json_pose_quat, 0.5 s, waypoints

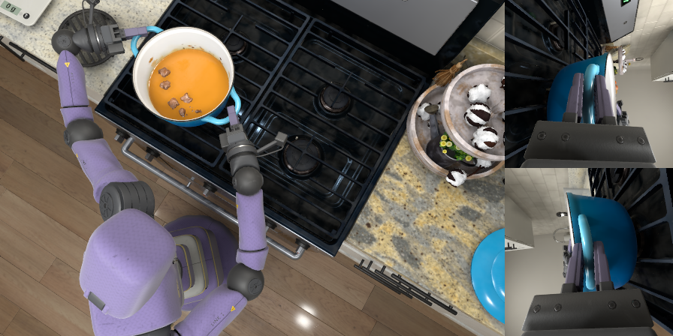R 310 335 150, 2 98 -21, 14 -21 -97, 11. L 139 595 151, 98 5 -19, 20 -35 92, 13. Camera 284 36 999, 5 18 -98, 97 -24 0
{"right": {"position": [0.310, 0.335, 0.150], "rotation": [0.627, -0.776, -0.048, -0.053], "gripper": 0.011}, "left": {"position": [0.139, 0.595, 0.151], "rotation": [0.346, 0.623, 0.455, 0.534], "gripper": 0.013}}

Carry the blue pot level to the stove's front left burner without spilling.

{"right": {"position": [0.310, 0.335, 0.146], "rotation": [0.623, -0.779, -0.051, -0.055], "gripper": 0.037}, "left": {"position": [0.142, 0.595, 0.147], "rotation": [0.338, 0.628, 0.463, 0.526], "gripper": 0.030}}
